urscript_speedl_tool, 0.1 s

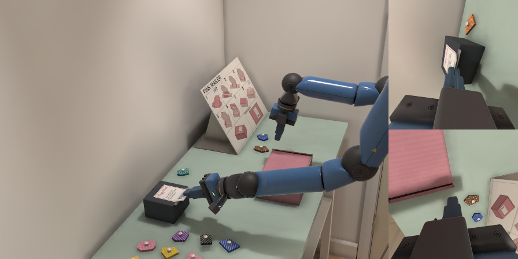R 269 848 1574, -19 98 8, -91 -21 37, 0. L -68 875 1264, -84 37 39, 34 93 -15, 0. Base. Camera 964, -3 45 89, 100 6 0

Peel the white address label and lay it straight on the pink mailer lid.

speedl(in_tool([0.000, 0.000, 0.000, 0.00, 0.00, 0.00]), a=5) # right
rq_move(255) # right
speedl(in_tool([-0.001, -0.006, 0.001, 0.00, 0.00, 0.00]), a=5) # left
rq_move(254) # left
set_base([0.000, 0.000, 0.00])
